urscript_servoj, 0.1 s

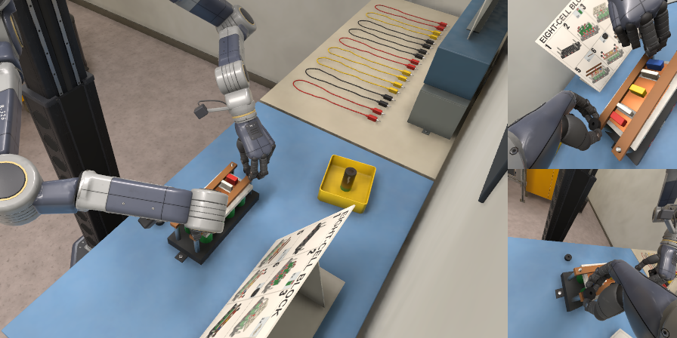R joints 30 68 -92 61 107 -88 -107, 460 -122 113, 0 -1 -100, -72 70 -1, 18, tips 14 29 124, 24 63 125, 6 62 125, -10 40 61, -21 40 55. L joints 54 47 -100 105 25 -63 35, 460 97 113, 0 2 -100, -92 39 1, 18, tips 15 -30 124, 24 -62 126, 6 -64 125, -10 -40 60, -21 -39 54. Torso joints 722. Base. Camera 830 -519 889, -34 59 -73, 83 55 5
servoj([0.5201, 1.1872, -1.6080, 1.0566, 1.8672, -1.5274, -1.8753]) # right
rq_move(207) # right
set_thumb([0.014, 0.029, 0.124]) # right
set_index([0.024, 0.063, 0.125]) # right
set_middle([0.006, 0.062, 0.125]) # right
set_ring([-0.010, 0.040, 0.061]) # right
set_little([-0.021, 0.040, 0.055]) # right
servoj([0.9406, 0.8222, -1.7404, 1.8401, 0.4426, -1.1005, 0.6192]) # left
rq_move(208) # left
set_thumb([0.015, -0.030, 0.124]) # left
set_index([0.024, -0.062, 0.126]) # left
set_middle([0.006, -0.064, 0.125]) # left
set_ring([-0.010, -0.040, 0.060]) # left
set_little([-0.021, -0.039, 0.054]) # left
set_torso([0.722])
set_base([0.000, 0.000, 0.0000])

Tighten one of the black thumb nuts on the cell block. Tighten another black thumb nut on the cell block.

servoj([0.6933, 1.1420, -1.6209, 1.2332, 1.8373, -1.3156, -1.5417]) # right
rq_move(247) # right
set_thumb([0.016, 0.042, 0.120]) # right
set_index([0.023, 0.056, 0.123]) # right
set_middle([0.006, 0.055, 0.122]) # right
set_ring([-0.010, 0.040, 0.058]) # right
set_little([-0.021, 0.040, 0.053]) # right
servoj([0.9420, 1.0227, -1.7838, 1.7464, 0.9124, -0.8503, 0.1247]) # left
rq_move(248) # left
set_thumb([0.016, -0.043, 0.120]) # left
set_index([0.023, -0.054, 0.123]) # left
set_middle([0.005, -0.058, 0.123]) # left
set_ring([-0.010, -0.041, 0.057]) # left
set_little([-0.021, -0.040, 0.053]) # left
set_base([0.000, 0.000, -0.0001])
